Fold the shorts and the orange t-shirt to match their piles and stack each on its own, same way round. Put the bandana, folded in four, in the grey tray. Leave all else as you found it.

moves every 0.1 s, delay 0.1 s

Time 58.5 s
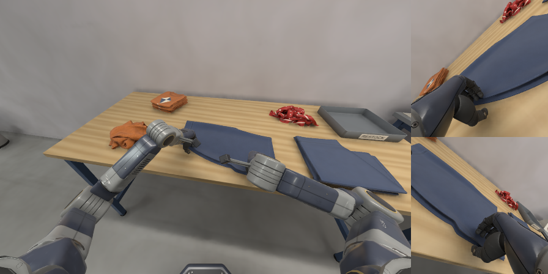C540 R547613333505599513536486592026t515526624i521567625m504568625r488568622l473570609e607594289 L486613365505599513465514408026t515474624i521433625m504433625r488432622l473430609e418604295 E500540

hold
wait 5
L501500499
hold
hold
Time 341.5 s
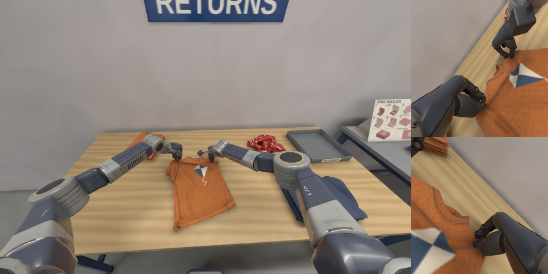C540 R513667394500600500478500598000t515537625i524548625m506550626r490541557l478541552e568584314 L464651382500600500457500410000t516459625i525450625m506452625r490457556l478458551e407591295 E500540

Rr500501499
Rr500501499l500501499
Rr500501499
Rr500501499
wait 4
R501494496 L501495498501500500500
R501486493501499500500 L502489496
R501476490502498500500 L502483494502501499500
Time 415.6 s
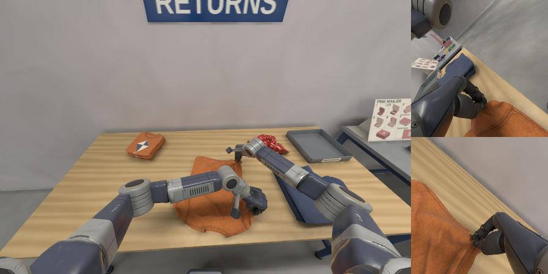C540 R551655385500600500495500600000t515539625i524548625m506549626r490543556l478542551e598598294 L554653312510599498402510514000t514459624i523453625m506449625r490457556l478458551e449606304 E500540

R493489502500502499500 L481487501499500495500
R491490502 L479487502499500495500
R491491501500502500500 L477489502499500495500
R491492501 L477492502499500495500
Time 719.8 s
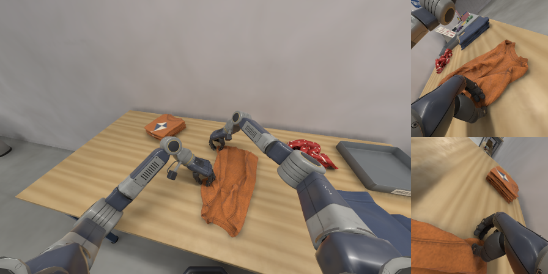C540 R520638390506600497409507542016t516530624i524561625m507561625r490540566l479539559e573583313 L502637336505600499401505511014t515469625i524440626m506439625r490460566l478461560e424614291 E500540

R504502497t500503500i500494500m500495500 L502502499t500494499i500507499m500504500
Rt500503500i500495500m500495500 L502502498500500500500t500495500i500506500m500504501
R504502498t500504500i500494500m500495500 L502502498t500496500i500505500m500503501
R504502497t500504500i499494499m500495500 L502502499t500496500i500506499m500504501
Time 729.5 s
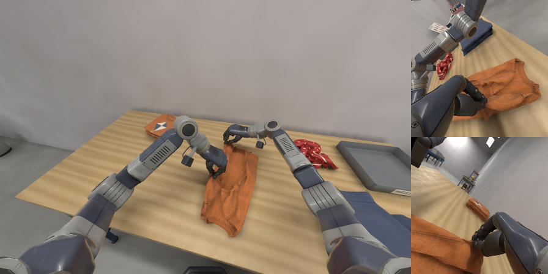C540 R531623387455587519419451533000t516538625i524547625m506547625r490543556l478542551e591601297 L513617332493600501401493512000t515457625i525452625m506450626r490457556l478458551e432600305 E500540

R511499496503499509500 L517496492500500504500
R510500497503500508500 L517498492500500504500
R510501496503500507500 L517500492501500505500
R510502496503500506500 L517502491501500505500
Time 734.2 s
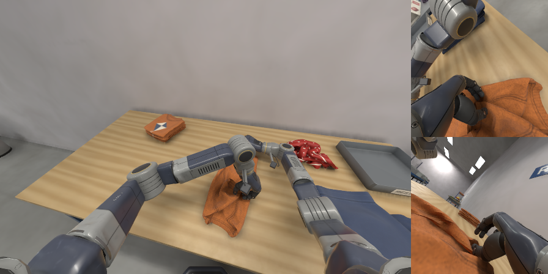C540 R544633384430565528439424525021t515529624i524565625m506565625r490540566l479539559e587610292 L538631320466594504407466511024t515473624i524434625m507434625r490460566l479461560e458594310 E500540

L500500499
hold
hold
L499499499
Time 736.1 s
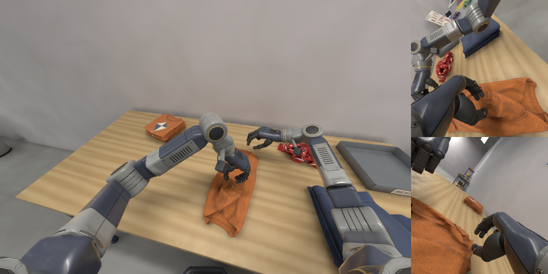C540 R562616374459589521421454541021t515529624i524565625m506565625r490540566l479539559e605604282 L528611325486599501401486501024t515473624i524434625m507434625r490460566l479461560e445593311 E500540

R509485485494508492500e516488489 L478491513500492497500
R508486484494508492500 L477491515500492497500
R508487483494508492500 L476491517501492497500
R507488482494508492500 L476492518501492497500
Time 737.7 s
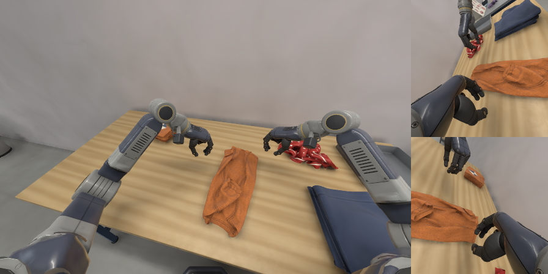C540 R573604353495600506431493572021t515529624i524565625m506565625r490540566l479539559e621589269 L499603349500600500405500469024t515473624i524434625m507434625r490460566l479461560e424595304 E500540

hold
R499499499
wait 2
B498501496
R499499499 B494503484
B487505467
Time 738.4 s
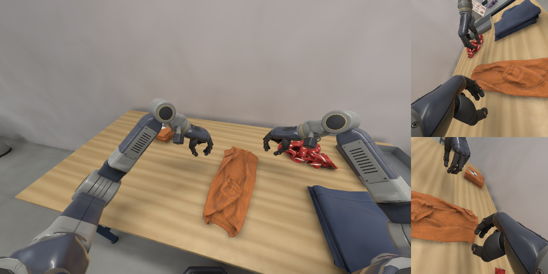C540 R573604353495600506431493572021t515529624i524565625m506565625r490540566l479539559e621589269 L499603349500600500405500469024t515473624i524434625m507434625r490460566l479461560e424595304 E500540

B481508452
B476511442
R499498498 B474512436
B474512434
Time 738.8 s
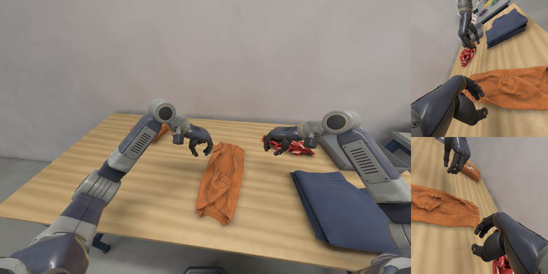C540 R573603352495600506431493572021t515529624i524565625m506565625r490540566l479539559e621589269 L499603349500600500405500469024t515473624i524434625m507434625r490460566l479461560e423595304 E500540

L499500500 B476511438
B479509448
B485507462
B491504478
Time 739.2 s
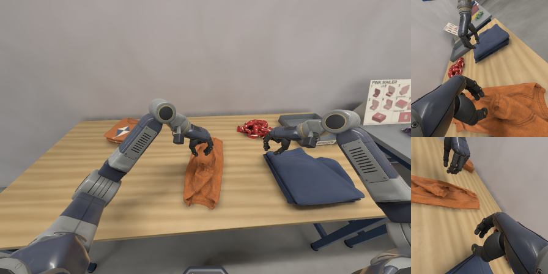C540 R573603353495600506431493572021t515529624i524565625m506565625r490540566l479539559e621589270 L499603349500600501405500469024t515473624i524434625m507434625r490460566l479461560e424595305 E500540

hold
hold
hold
hold
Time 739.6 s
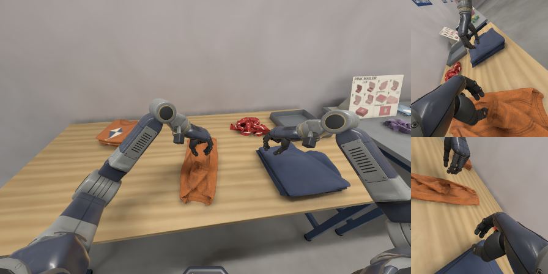C540 R573603353495600506431493572021t515529624i524565625m506565625r490540566l479539559e621589270 L499603349500600500405500469024t515473624i524434625m507434625r490460566l479461560e424595305 E500540

hold
hold
hold
hold
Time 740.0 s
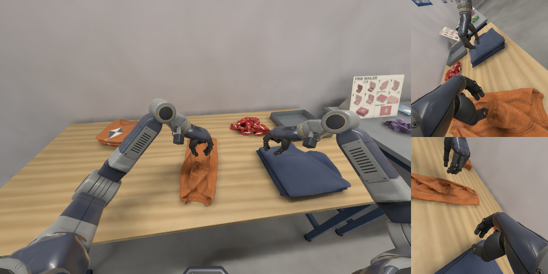C540 R573603353495600506431493572021t515529624i524565625m506565625r490540566l479539559e621589270 L499603349500600501405500469024t515473624i524434625m507434625r490460566l479461560e424595304 E500540

R492499506t500496500i500503500m500504500 L494500505500497500500t500504500i500496500m500496500
R484499513500501500500t500488500i500512500m500512500 L487500512500494500500t500512500i500488500m500487500
R474500520t500486500i500514500m500514500 L480500520500490500500t500512500i500488500
R468500526499501499500 L476501525500487500500
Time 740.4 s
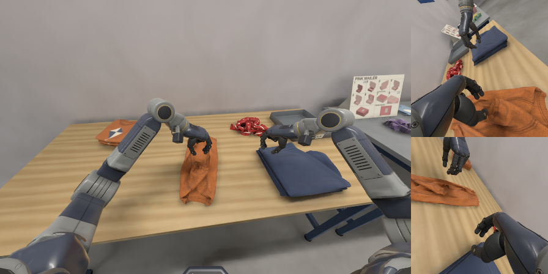C540 R570603356495600506432493573030t515524624i524569625m506570625r490540566l479539559e619589273 L496603352500600500406500465033t515477624i524429625m507429625r490460566l479461560e423595304 E500540

R466500528499502499500 L476502527500486500500
R467501528e482488532 L478503528500486500500
R468501527500502499500 L481503527501486500500
R469501526 L483503527501486500500
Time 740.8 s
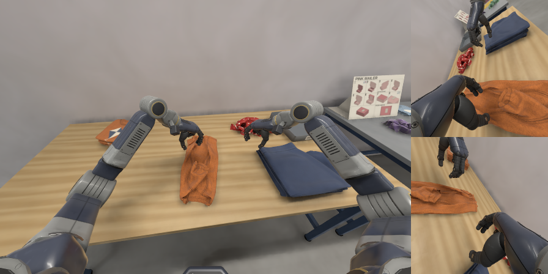C540 R556604368496600504433495574050t515514624i524579625m506579625r490540566l479539559e613584287 L487605363500600499416500446049t515485624i524421625m507421625r490460566l479461560e421594303 E500540

R469502526500502500500 L486504527501486500500
R470502526500502500500 L489506527500486500500
R470503525500502499500 L492506527500486500500
R470504525e472490523 L494506527501487500500e506492507
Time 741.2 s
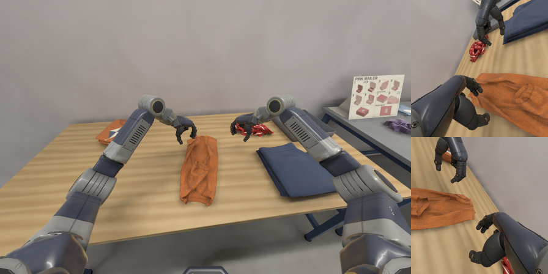C540 R543605380497600503435496576050t515514624i524579625m506579625r490540566l479539559e603581299 L481607376500600499429500430049t515485624i524421625m507421625r490460566l479461560e422593304 E500540

R471506524500502499500 L497508526501489500500
R472510523500503499500 L498511526501492500500
R473516523500503500500 L500515526501493500500
R473521523500503500500 L501518527501493500500
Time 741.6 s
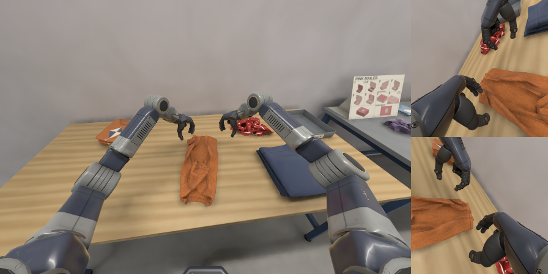C540 R530608391499600501438498578050t515514624i524579625m506579625r490540566l479539559e590577308 L479611388500600499441500419049t515485624i524421625m507421625r490460566l479461560e425590307 E500540

R474525522500502499500 L503520527500494500500
R475526520500502499500 L504521525501494500500
R480523516500502499500 L505518520501495500500
R486516511500502500500 L504513514501496500500
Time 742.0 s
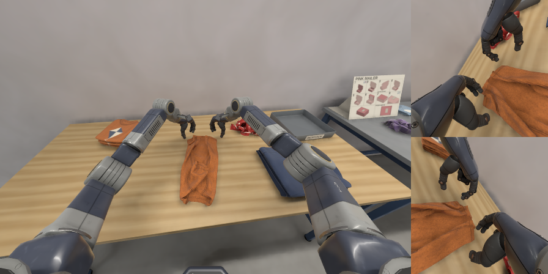C540 R519619401500600500440500580050t515514624i524579625m506579625r490540566l479539559e574577314 L480620400500600499450500414049t515485624i524421625m507421625r490460566l479461560e433588310 E500540

R494508505 L503506506
R499502500
hold
hold
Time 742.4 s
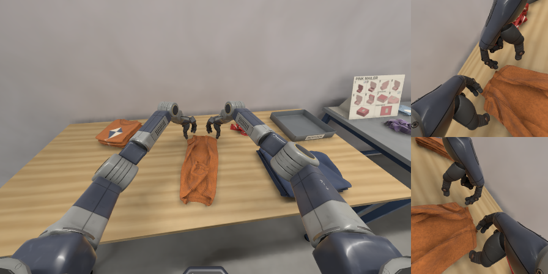C540 R515624404500600500442500581050t515514624i524579625m506579625r490540566l479539559e567578315 L481623404500600500453500412049t515485624i524421625m507421625r490460566l479461560e437587312 E500540

hold
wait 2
R501499498
hold
R501499498
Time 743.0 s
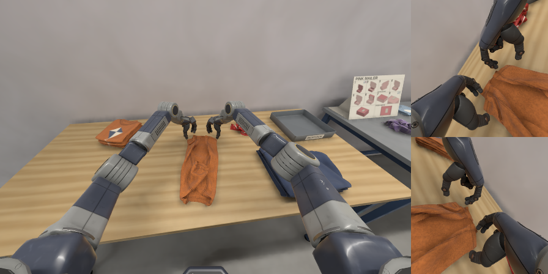C540 R515624404500600500442500581050t515514624i524579625m506579625r490540566l479539559e567578315 L481623404500600500453500412049t515485624i524421625m507421625r490460566l479461560e437587312 E500540

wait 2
R500503500 L500503500
R499507501 L501507502
R499511501 L501512502
R499514502500500499500 L501514502
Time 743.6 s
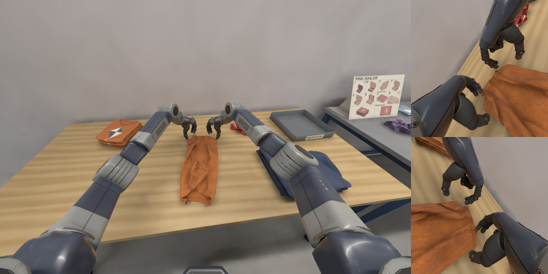C540 R515625405500600500442500581050t515514624i524579625m506579625r490540566l479539559e566578315 L481625405500600500453500412049t515485624i524421625m507421625r490460566l479461560e438587312 E500540

R499516501 L501516501
R499516498 L500516499
R500513498 L500513498
R500509498 L500509498
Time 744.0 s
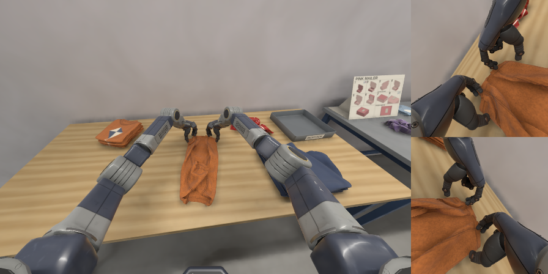C540 R515632406501600500442501581050t515514624i524579625m506579625r490540566l479539559e563580315 L482632406500600500453500412049t515485624i524421625m507421625r490460566l479461560e440589311 E500540

L500504498
R501501498 L500501498
hold
hold
hold
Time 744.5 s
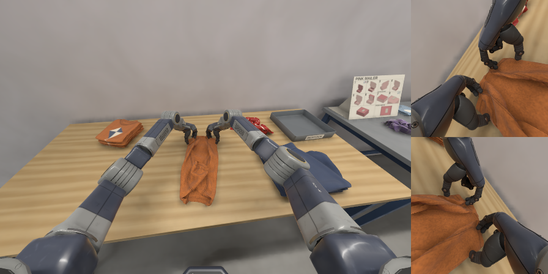C540 R515635406501600500442501581050t515514624i524579625m506579625r490540566l479539559e563582315 L482635406500600500453500412049t515485624i524421625m507421625r490460566l479461560e440590311 E500540

hold
hold
L501498498
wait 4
L500500498
R500500498 L500502498
R500501498 L500503498
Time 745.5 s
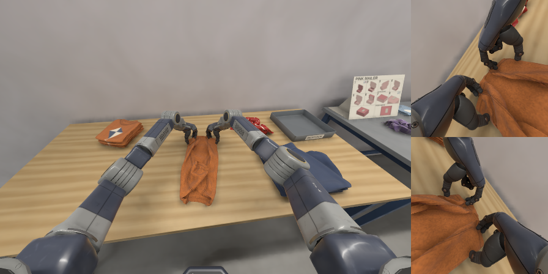C540 R515635406501600500442501581050t515514624i524579625m506579625r490540566l479539559e563582315 L482635406500600500453500412049t515485624i524421625m507421625r490460566l479461560e440590311 E500540

R500501498 L500503498
R501501498 L500502499
L500503499
R500500498 L500502498
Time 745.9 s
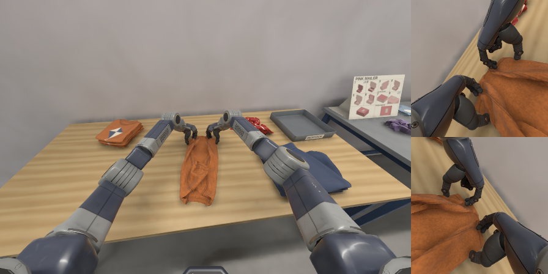C540 R515636406501600500442501581050t515514624i524579625m506579625r490540566l479539559e562582315 L482636406500600500453500412049t515485624i524421625m507421625r490460566l479461560e440591311 E500540

R500501498 L500503498
hold
L500502498
R500500498 L500502498
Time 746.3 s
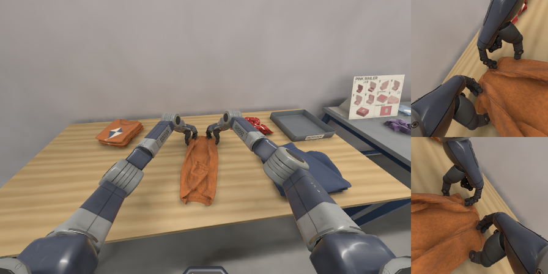C540 R515636406501600500442500581050t515514624i524579625m506579625r490540566l479539559e562582315 L482637406500600500453501412049t515485624i524421625m506421625r490460566l479461560e441591311 E500540

Li500499501m500499501
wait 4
R501501498 L500503498
Ri500499500 Li500498500m500499500
hold
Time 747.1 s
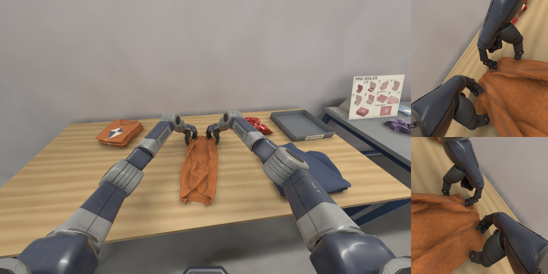C540 R515636406501600500442500581050t515514624i524580625m506579625r490540566l479539559e562582315 L482637406501600501453501412049t515485624i524422626m506421626r490460566l479461560e441592311 E500540

R500501499
R500502499 L500503498
L500504498i500498500
hold
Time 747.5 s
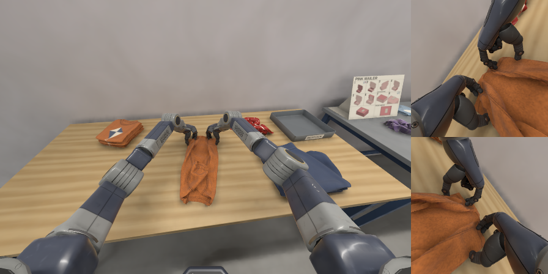C540 R515637406501600500442500581050t515514624i524579625m506579625r490540566l479539559e562583315 L482637406501600501453501412049t515485624i524421625m506421625r490460566l479461560e441592311 E500540

hold
Rt500505500i500495500m500495500 Lt500495500i500504500m500505500
R501502498 Li500505500
Rt500505500i500495500m500495500 Lt500495500m500505500
R501502498t500504500i500495500m500495500 Lt500496500i500505500m500505500
Rt500504500i500495500 Lt500496500m500505500
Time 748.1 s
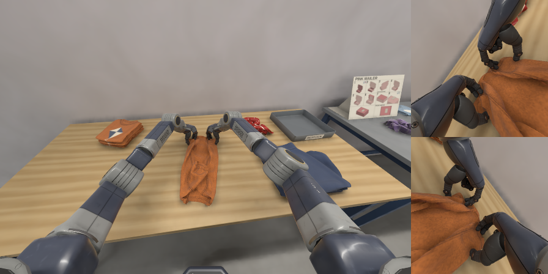C540 R515637406500600500442500581041t515518624i524575625m506574625r490540566l479539559e562583315 L482637406501600501453502412042t515481624i524424625m506425625r490460566l479461560e441592311 E500540

Rt500504500i500495500m500496500 Lt500496500i500505500m500505500
Rt500504500i500495500m500496500 Lt500496500i500505500m500505500
R501503498t500504500i500495500m500496500 Lt500496500i500505500m500505500
Rt500504500i500494500m500496501 Lt500496500i500505500m500505500
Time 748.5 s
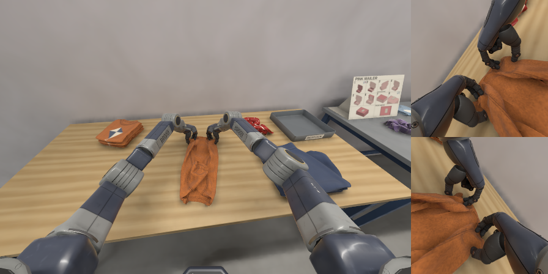C540 R515637406500600500442500581032t515523624i524570626m506569625r490540566l479539559e562583315 L482637406501600501453502412033t515477624i524428625m506430625r490460566l479461560e441592311 E500540

Rt500505500i500494500m500496501 Lt500495500i500505500m500505500
R501502498t500505500i500494500m500495500 Lt500495500i500505500m500505500
Rt500505500i500493500m500495500 Lt500495500i500505500m500505500
Rt500505500i500493500m500495500 Lt500495500i500505500m500506500
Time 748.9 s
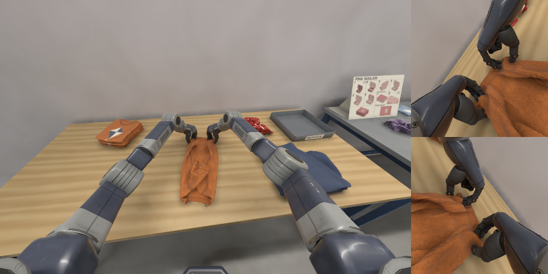C540 R515637407500600500442500581021t515528625i524565626m506564625r490540566l479539559e562583315 L482637406501600501453502412022t515472625i524433625m506436626r490460566l479461560e441592311 E500540

Rt500505500i500493499m500495500 Lt500495500i500506500m500506500
Rt500505500i499492499m500495500 Lt500495500i500506500m500506500
Rt500505500i499492499m500495500 L498505498t500495500i500506500m500506500
Rt500506500m500495500 Lt500494499i499507499m500506499
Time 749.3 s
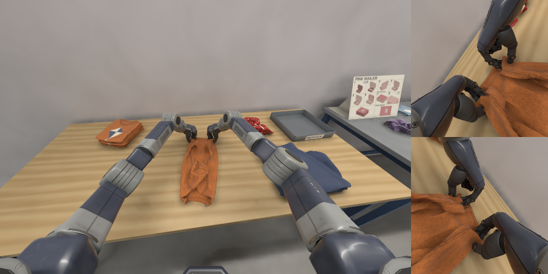C540 R514637407500600500442500581010t515533625i524558626m506558626r490540566l479539559e561583315 L482637406501600501453502412012t515467625i524438626m506442626r490460566l479461560e441592311 E500540

Rt500507499i500493499m500494499 L498505497t500493499i499508499m500507499
Rt500508499i500494499m500494499 Li499502499m500507499
R501503498t500504499i499493499m500494500 Lt499498499m500507499
Rt500509497i498496498m499496498 Lt501485495i498508497m499507496r500500499l500500499
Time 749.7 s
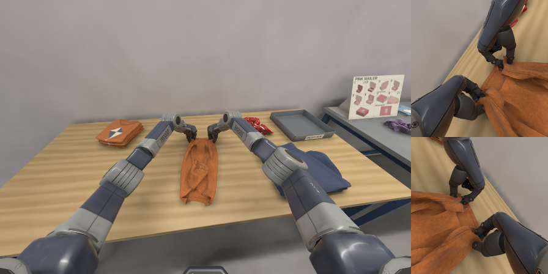C540 R514637407500600500442500581003t515535626i525552626m507554626r490540566l479539559e561583315 L482637406501600501453502412005t516465625i524442626m507447626r490460566l479461560e441591311 E500540

Rt502527490i496488495m498489493r500500498l500501498 Lt503470487i497516494m498513491r500500497l500500498
Rt505542480i494483492m498482489r500500497l501500497 L498504498t505458477i496522491m497519487l501500497
R502502498t506548474i494480490m498479487r500500497l501500497 Lt505458477i496520491r500500497
R502502498t506547474i493481490r500500497l501500497 Lr499500497l501499497
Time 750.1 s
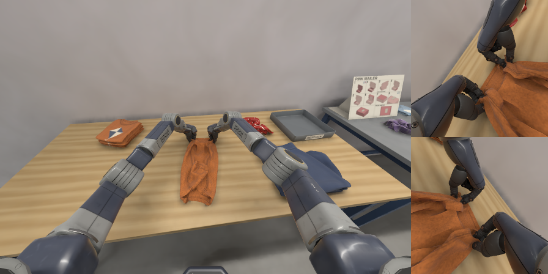C540 R514637407500600500442500581000t515535626i524548625m505551625r490541564l479539558e561583315 L482637406501600501452501412000t516462624i523445625m506450625r491460564l479461558e441591311 E500540

R501503498r500500497 Li497520490
Ri493479489r500500497l500500498 Lr500500497l500500498
Rr500500497l500500498 Lm498519488l500500498
R501504498l500501498 Lr500499497l500500498
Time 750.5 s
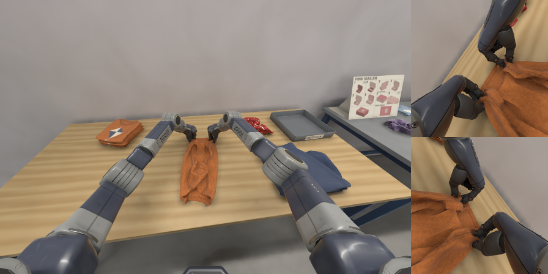C540 R515637407500600500442500581000t516536626i524550626m507551625r490540560l479539554e562583315 L482637406501600501453501412000t517462625i524446625m506451625r490460561l479461555e441591311 E500540

Rr500501497l500501498 Ll500499498
Lr500499498l500499498
Rl500501499 Lr500499498
R501503499r499501499 Ll500499499
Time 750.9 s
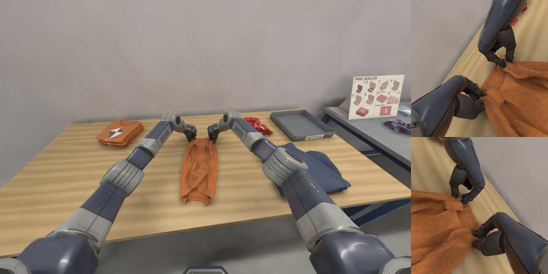C540 R515637407500600500442500581000t516536626i524550626m507551625r490541557l479540552e562583315 L482637406501600501453501412000t517461624i524446625m506452624r490459557l479460552e441591311 E500540

Rl500501499 Lr499499499
Rr500501499 Lr499499499l500499499
Rr500501499
hold
Lr500499500
hold
Rr500501500
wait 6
R502498498501500501500 L499499497
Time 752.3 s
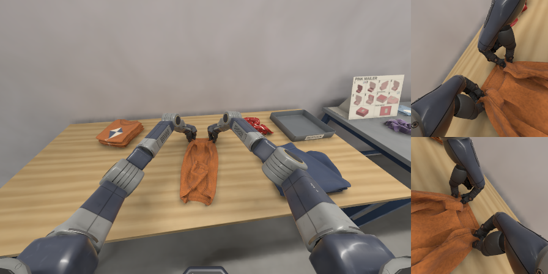C540 R515637407500600500442500581000t516536626i524550626m507551625r490543556l478542551e561583315 L482637406501600501453501412000t517461624i524446625m506452624r490457556l478458551e441591311 E500540

R502492497502500502500 L499493496501500500500
R502485496503500502500 L499484495503500499500
R501478493504500503500 L499477494504500498500
R500475490504500503500 L499474492504500498500
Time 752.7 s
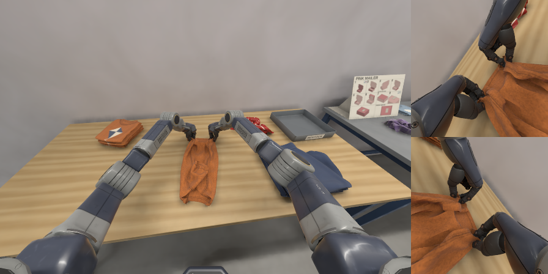C541 R515633405498600503442496581000t516536626i524550626m507551625r490543556l478542551e566584313 L482633405502600503453504412000t517461624i525445625m506453624r490457556l478458551e438593309 E500540

R500476490505500503500 L499476491505500497500
R500477490505500504500 L499477490505500497500
R501478488505500504500 L499478488505500497500
R500478485505500504500e520502493 L500478487505500497500
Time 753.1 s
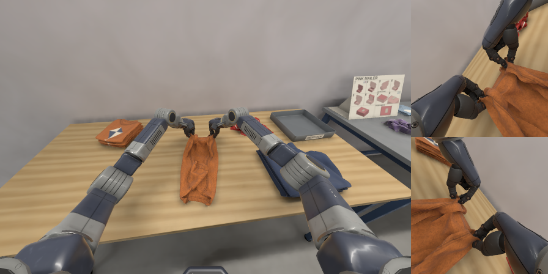C540 R515623402493599511442487581000t516536626i524550626m507551625r490543556l478542551e576585311 L481623402506599511453512412000t517461624i525445625m506453624r490457556l478458551e432595307 E500540

R500479483505500504500e520502492 L499479485506500497500
R500480483505500504500 L499480484506501497500
R500482483505500504500 L499482484505501497500
R500483483504500503500 L499483484505500497500e489505492
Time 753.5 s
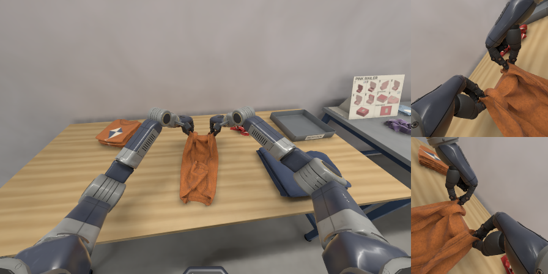C540 R515614396487597519444477579000t516536626i524550626m507552625r490543556l478542551e585587308 L481614396510598519453522414000t517461624i525445625m506453624r490457556l478458551e427599303 E500540

R500484481504500503500 L499484483504500497500
R499485480504500503500 L499485481504500498500
R499485479504499503500 L499485480504500498500
R499486478504499503500 L498486479504500498500
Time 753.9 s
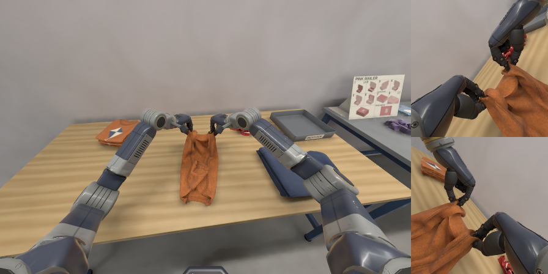C540 R514607388482595525445469578000t515536625i524550626m507552625r490543556l478542551e591589303 L481607389514596526455530416000t517460624i525445625m506453624r490457556l478458551e422603299 E500540

R499488478503500503500e512505490 L498488479504500497500
R500491481503500502500 L499490482503500498500
R500493486502500502500 L499493486502500499500
R499497492
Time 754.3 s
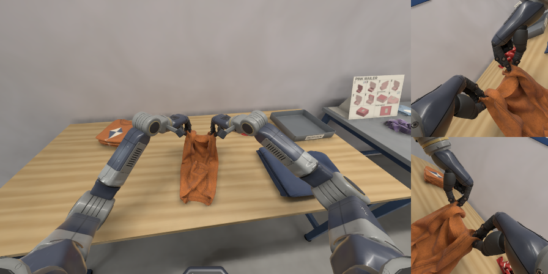C540 R514602380479593530446463576000t515536625i524550626m507552626r490543556l478542551e596592299 L480602381517593532456536418000t517460624i525445625m506453624r490457556l478458551e420607294 E500540

L500499497
hold
R500499499
hold
